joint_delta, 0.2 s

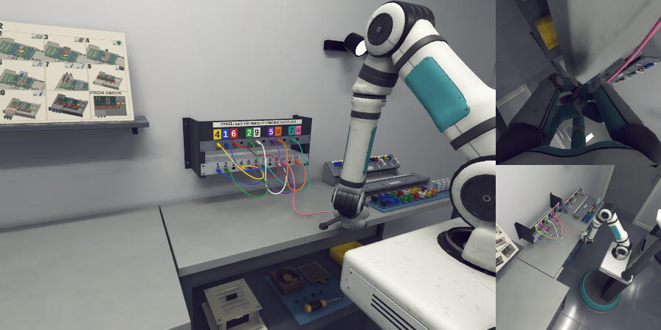R joints 2 36 139 55 -50 7, 491 -172 880, 47 -65 -60, 18 -59 78, 2, tips 0 1 135, -14 4 115, 5 11 141, -7 11 143, 21 7 89. Torso joints 703. Base. Camera -106 509 1308, 88 -40 -27, -41 -91 2

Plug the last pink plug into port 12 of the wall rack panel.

R501490502505505491502t500520476i495502492m493485489r509487490l499499504 B500500500
